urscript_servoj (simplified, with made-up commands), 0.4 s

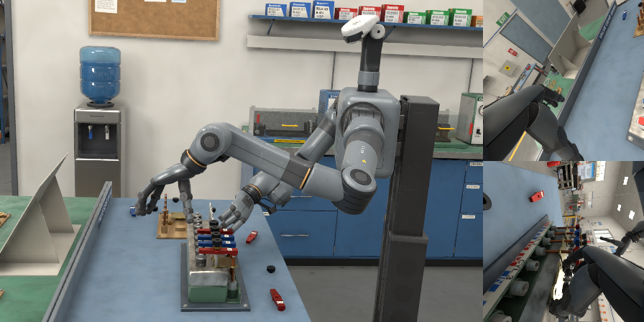R joints 33 13 -74 98 -5 -39 -9, 457 225 118, 72 19 -67, -14 98 13, 38, tips 15 8 124, 27 81 125, 6 45 63, -14 43 57. L joints 2 66 16 101 67 -72 -14, 542 540 269, 5 16 -99, -96 26 -1, 96, tips 17 13 122, 29 -106 123, 6 -107 125, -18 -107 121. Torso joints 768. Base. Camera 222 1826 719, 11 -97 -23, -99 -13 5
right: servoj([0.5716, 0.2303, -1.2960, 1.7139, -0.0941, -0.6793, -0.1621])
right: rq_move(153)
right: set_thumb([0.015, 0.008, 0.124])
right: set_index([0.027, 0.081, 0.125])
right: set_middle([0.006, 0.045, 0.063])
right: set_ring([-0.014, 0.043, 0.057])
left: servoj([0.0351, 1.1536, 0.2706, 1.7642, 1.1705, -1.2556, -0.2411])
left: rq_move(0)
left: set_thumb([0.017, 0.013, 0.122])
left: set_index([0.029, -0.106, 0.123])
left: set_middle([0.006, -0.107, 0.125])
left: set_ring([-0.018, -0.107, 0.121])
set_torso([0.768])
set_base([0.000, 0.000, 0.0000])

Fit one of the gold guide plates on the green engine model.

right: servoj([0.5717, 0.2318, -1.2949, 1.7134, -0.0925, -0.6772, -0.1618])
right: rq_move(139)
right: set_thumb([0.015, 0.004, 0.124])
right: set_index([0.027, 0.085, 0.125])
right: set_ring([-0.013, 0.043, 0.057])
set_base([0.000, 0.000, -0.0003])
